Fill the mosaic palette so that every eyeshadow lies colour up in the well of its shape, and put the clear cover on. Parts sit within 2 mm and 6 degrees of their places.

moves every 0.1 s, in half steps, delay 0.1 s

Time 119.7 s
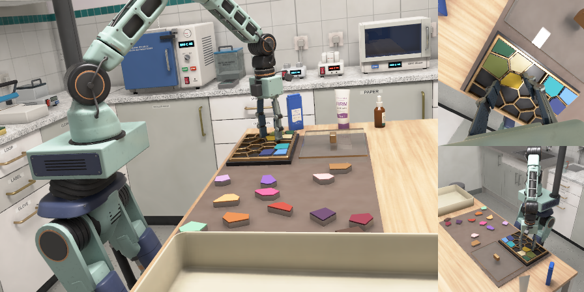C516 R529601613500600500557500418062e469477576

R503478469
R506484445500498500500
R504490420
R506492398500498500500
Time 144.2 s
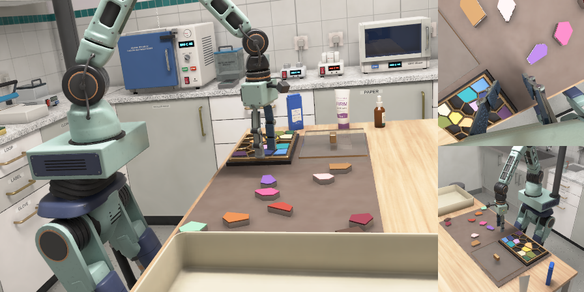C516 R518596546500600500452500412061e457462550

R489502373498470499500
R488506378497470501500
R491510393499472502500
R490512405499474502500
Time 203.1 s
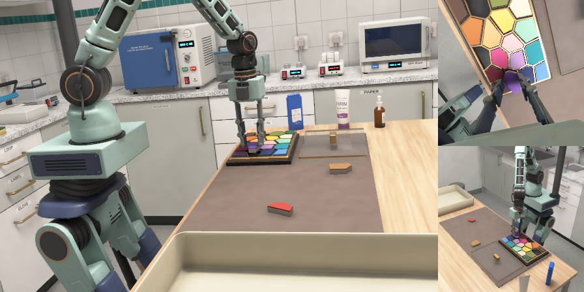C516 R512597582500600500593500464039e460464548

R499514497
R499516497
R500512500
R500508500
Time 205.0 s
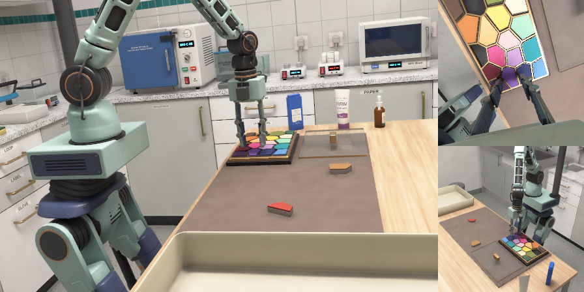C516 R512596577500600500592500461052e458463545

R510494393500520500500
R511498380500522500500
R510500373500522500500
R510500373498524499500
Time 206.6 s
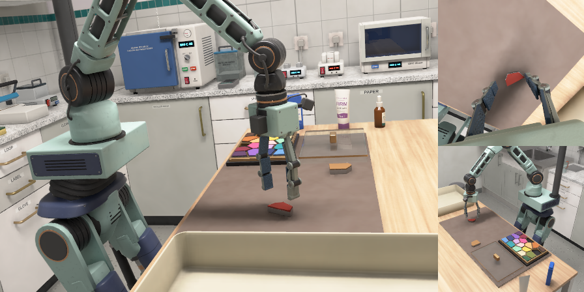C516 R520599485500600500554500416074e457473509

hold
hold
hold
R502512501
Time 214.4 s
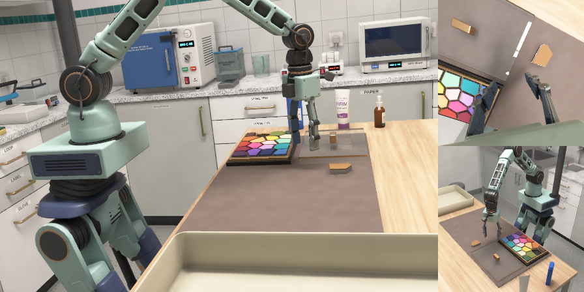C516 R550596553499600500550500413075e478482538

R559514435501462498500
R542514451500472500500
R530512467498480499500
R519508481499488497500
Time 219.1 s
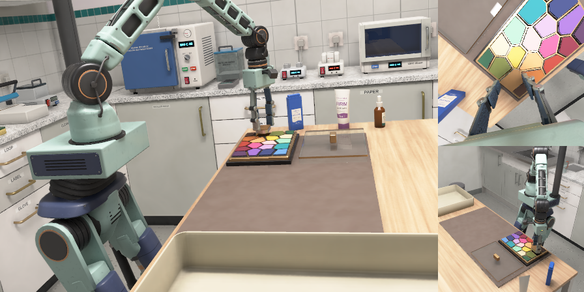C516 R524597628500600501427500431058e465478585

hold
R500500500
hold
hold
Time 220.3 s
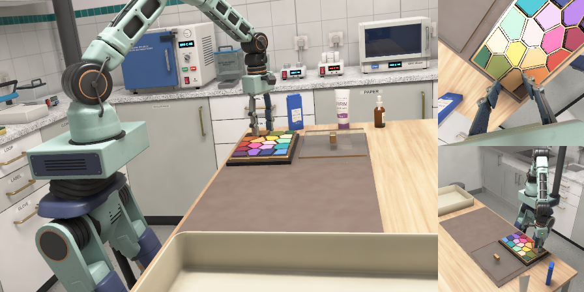C516 R524602629500600500426500433064e466480587

hold
hold
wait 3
R500484500
R501468498
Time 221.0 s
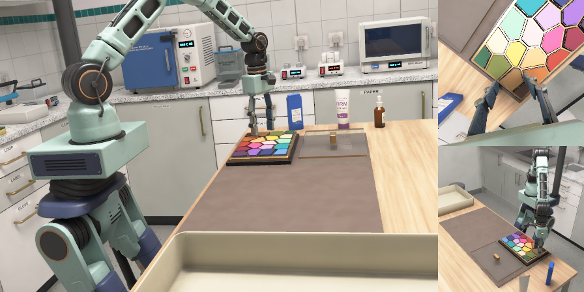C516 R524601629500600500426500433066e466479587

R510458492500506500500
R523458481500512500476
R544466466500524500500
R558480451500534500500
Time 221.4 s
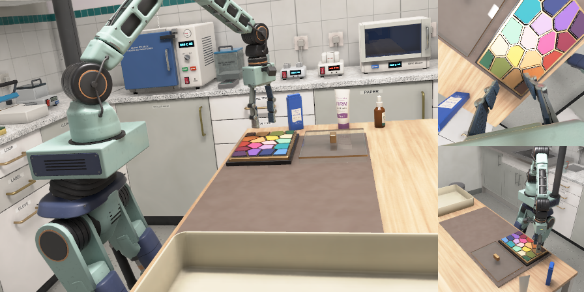C516 R527593626500600500422500438062e465477584

R574492440500542500500
R583498434500548500500
R586500429500550500500
R586500429500550500500
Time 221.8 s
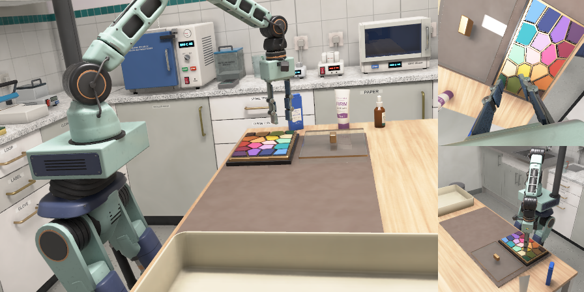C516 R544591613500600500406500467042e473483580

R585502430500550500500
R584504432499548497500
R579508436499544497500
R570508444500538500500
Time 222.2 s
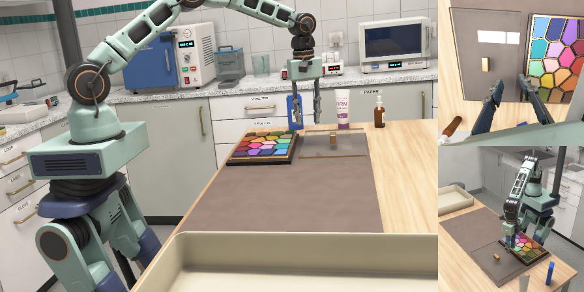C516 R562591598500600500400500503042e483494576

R551510459500530500500
R537508471499522497500
R521504485499512497500
R511504493501506498500
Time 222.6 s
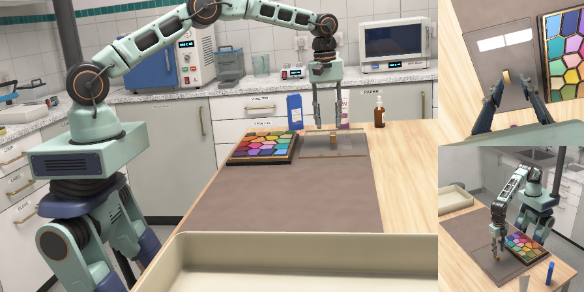C516 R572593590500600500403500523042e488503573

R505504496500502500500
hold
hold
hold
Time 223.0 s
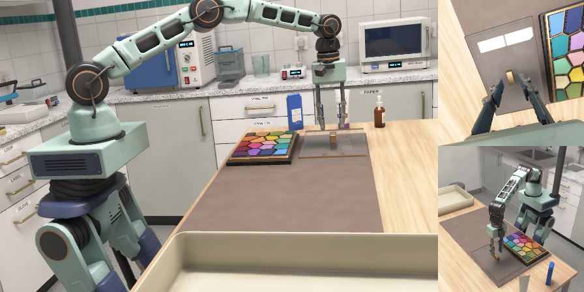C516 R573594589500600500403500525042e489504573

R502512501
R502526501
R501534503
R499532502
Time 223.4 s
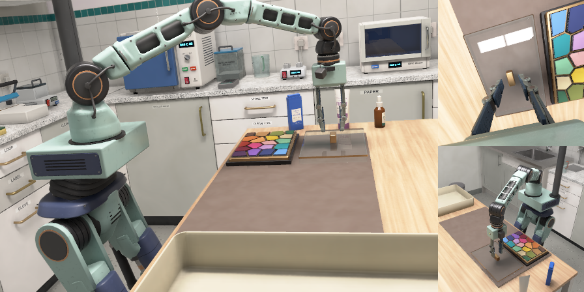C516 R573597589500600500403500524042e489506573

R500526500
R500520500500500500490
R502512501
R500508500
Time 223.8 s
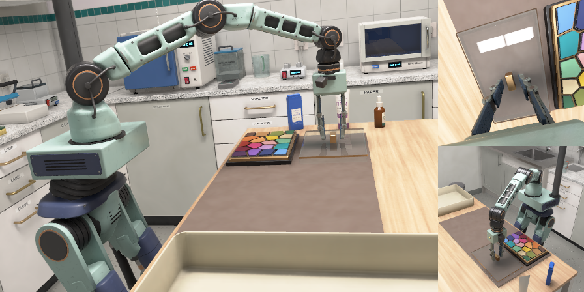C516 R573602590500600500403500524036e490508574

hold
hold
hold
R500500500500500500476
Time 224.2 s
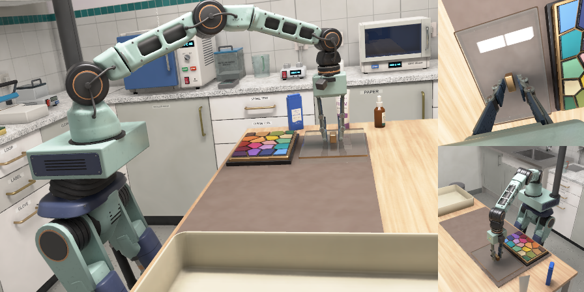C516 R573603590500600500403500524032e490508574

hold
R500502500
hold
hold
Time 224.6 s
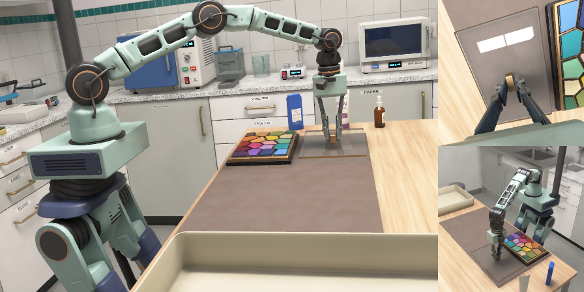C516 R573603590500600500403500525018e490508574

hold
hold
hold
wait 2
R500480500
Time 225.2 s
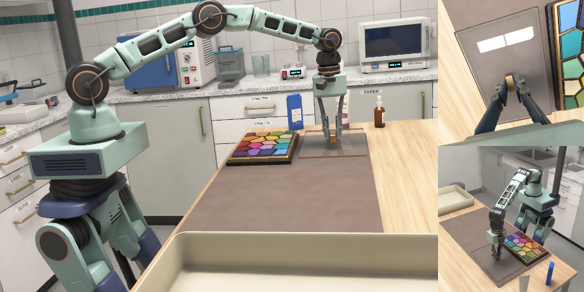C516 R573603590500600500403500525018e490508574

R497460501
R489448503
R472454507
R447466514
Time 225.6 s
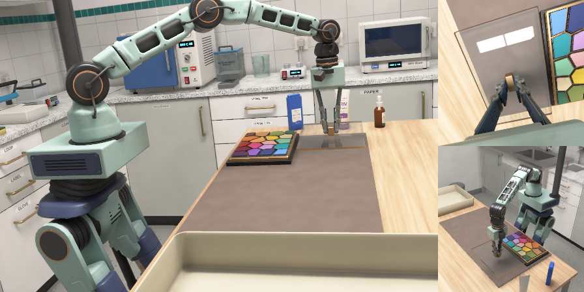C516 R570595590500600500403500524018e487501574

R424476521
R405486524
R393492528
R388498530
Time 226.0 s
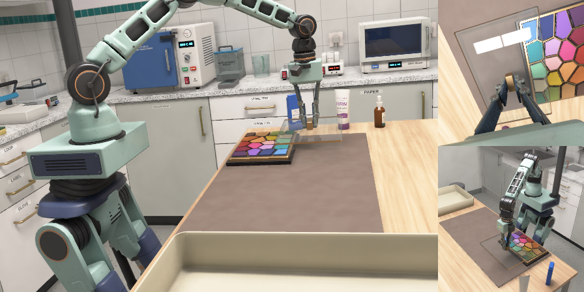C516 R551592595501600500403501524018e474482577

R392500527
R398504524
R412506521
R434508516
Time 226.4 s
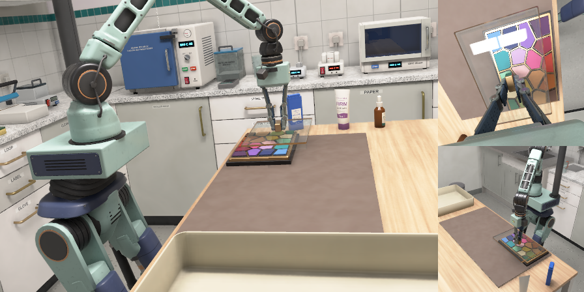C516 R530593601501600500403501525018e461471579

R455508512
R474506508
R485504505
R494500501
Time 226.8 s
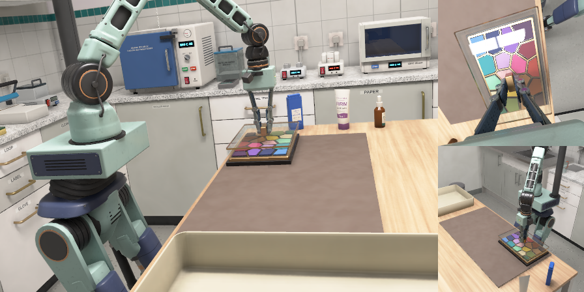C516 R523594603500600500403500525018e458469580

hold
hold
hold
R500508500501500498500
R501516498
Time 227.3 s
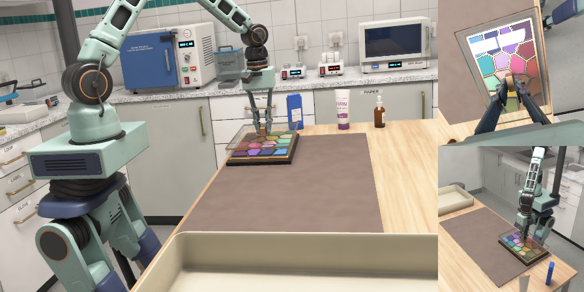C516 R523595603500600500403500524018e458469580

R499520497
R500518500
R499514502
R500510500
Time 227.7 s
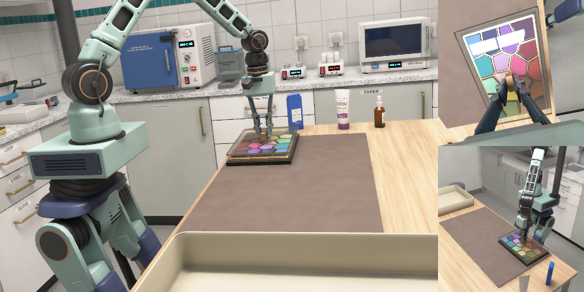C516 R523599603500600500403500525018e460471581

hold
hold
R500508500
R500516500
R500522500
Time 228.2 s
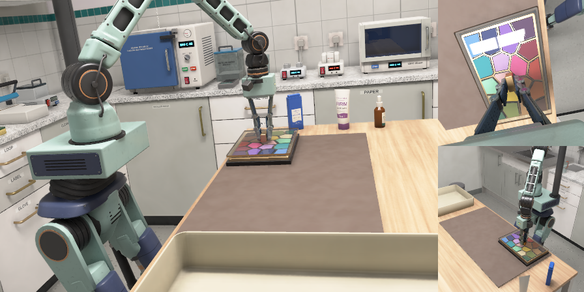C516 R523600602500600500403500525018e460471581

R500526500
hold
R500528500
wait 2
R500514500
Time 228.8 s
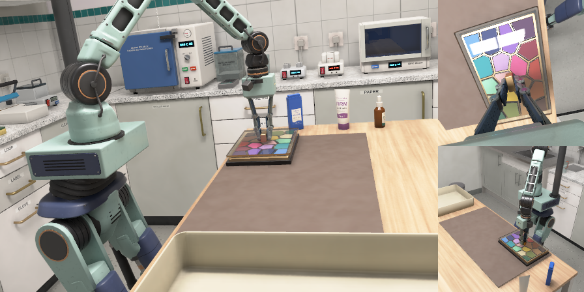C516 R523600602500600500403500525018e460472581

R500506500503500499520
R500502500
hold
hold
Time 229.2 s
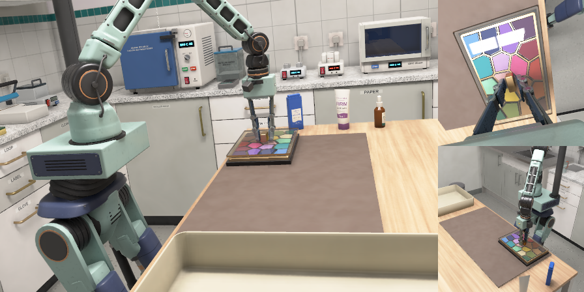C516 R523600602500600501403500525038e460471581

R500496500
R500480500
R498460499
R496438500
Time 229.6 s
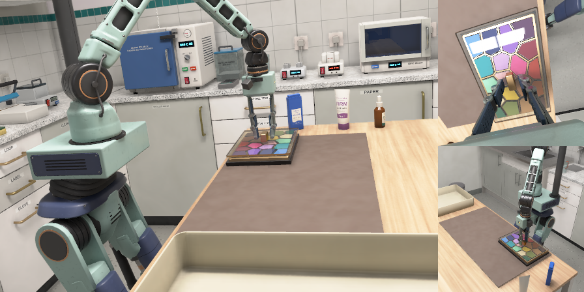C516 R522596602500600501403500525038e458469580

R493420496500500500532
R482412491
R472410485
R466422483
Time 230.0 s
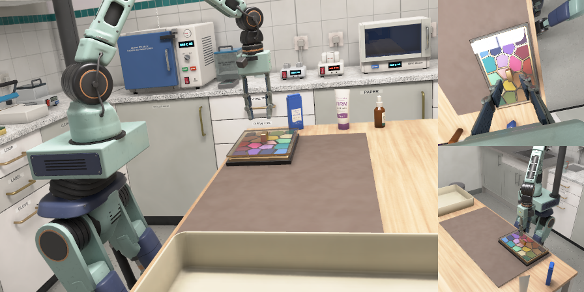C516 R519577601501600501403501525057e448461574

R469438486
R479460489
R488476493
R495490497
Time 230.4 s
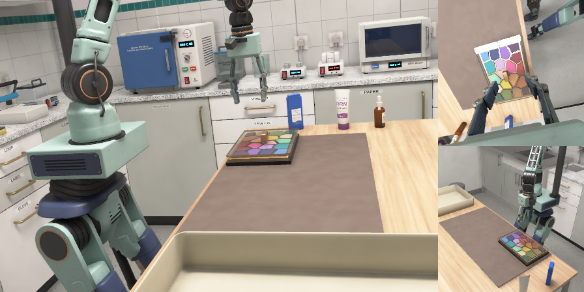C516 R514567598501600501403501525070e440456569

hold
hold
hold
hold
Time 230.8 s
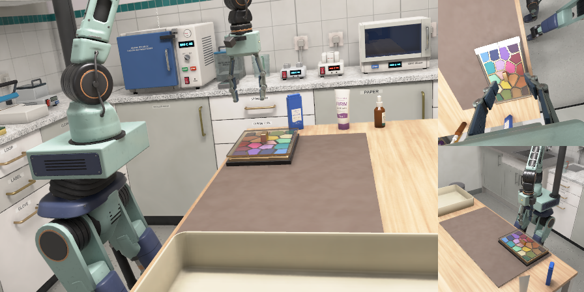C516 R514567598500600501403500525070e440456569

hold
hold
hold
hold
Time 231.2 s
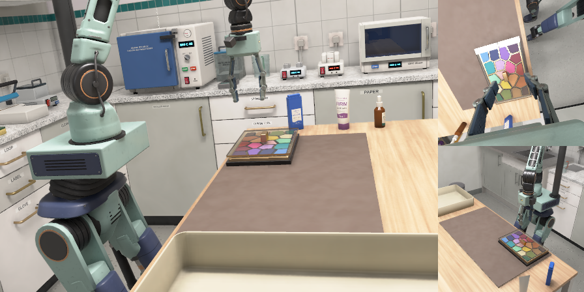C516 R514567598500600501403500525070e440456569

hold
hold
hold
hold
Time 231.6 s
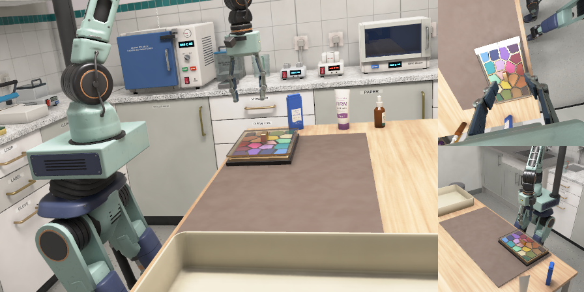C516 R514567598500600501403500525070e440456569

done
